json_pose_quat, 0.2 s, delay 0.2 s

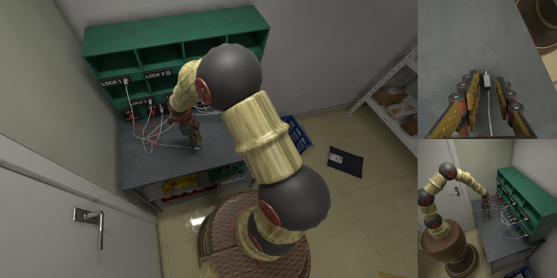R 494 119 888, -8 -17 -98, -91 42 0, 25. Base. Camera 41 176 1698, 48 -13 -87, -26 -97 0
{"arm": {"position": [0.494, 0.119, 0.888], "rotation": [0.081, 0.538, -0.838, 0.051], "gripper": 0.025}, "base": [0.000, 0.000, 0.000]}

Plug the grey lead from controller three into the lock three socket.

{"arm": {"position": [0.502, 0.136, 0.844], "rotation": [0.078, 0.570, -0.816, 0.057]}}
